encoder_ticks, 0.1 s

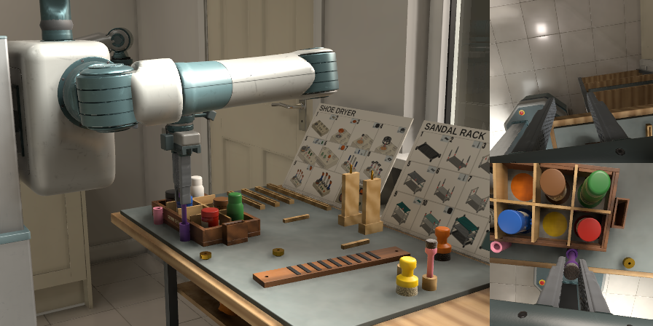R joints 94 8 -98 134 -93 82 -51, 332 24 120, 0 0 -100, -5 -100 0, 22. L joints 111 93 -96 123 -83 103 -59, 385 531 224, 0 0 -100, 100 0 0, 54. Torso joints 680. Base. Camera -323 -1367 541, 50 84 -22, 86 -52 -1
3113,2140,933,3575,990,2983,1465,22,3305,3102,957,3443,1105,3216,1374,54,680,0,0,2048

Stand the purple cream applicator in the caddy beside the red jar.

3104,2139,924,3574,976,2982,1467,17,3305,3102,957,3443,1105,3216,1374,54,680,0,0,2048
